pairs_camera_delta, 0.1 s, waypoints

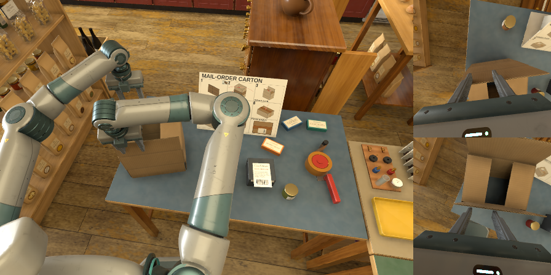R -277 42 884, -1 40 92, 99 -13 6, 60. L -305 -136 1004, 1 56 83, 99 -12 7, 60. Base. Camera 1029, -2 -57 -82

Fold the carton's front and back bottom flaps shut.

R: position x=-1 y=-9 z=+12 rotation rx=-0.9 ry=+0.3 rz=+0.7 | L: position x=+4 y=+11 z=-8 rotation rx=-0.2 ry=+0.3 rz=+0.3 | base forward=+0 left=+1 turn_left=+0.0
